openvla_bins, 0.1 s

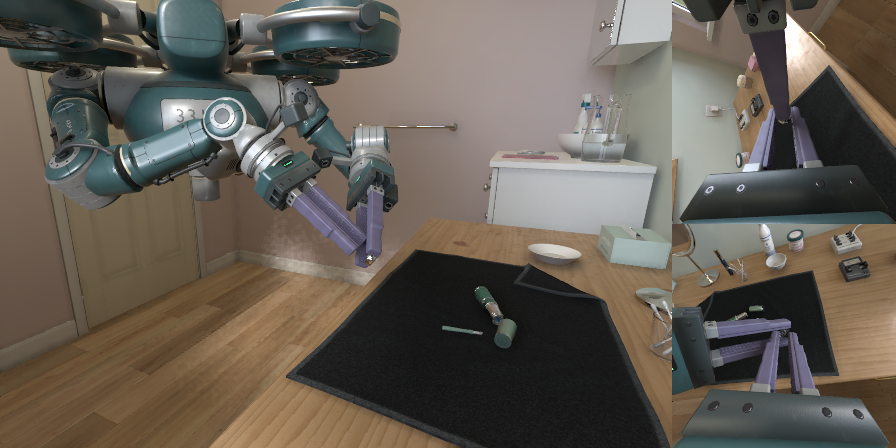R 21 21 463, 72 68 -12, -55 46 -70, 13. L 42 36 463, -8 75 -65, -42 57 71, 20. Camera 291, 0 -97 -25

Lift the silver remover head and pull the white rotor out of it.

129 129 128 128 128 128 40 128 128 128 128 128 128 45
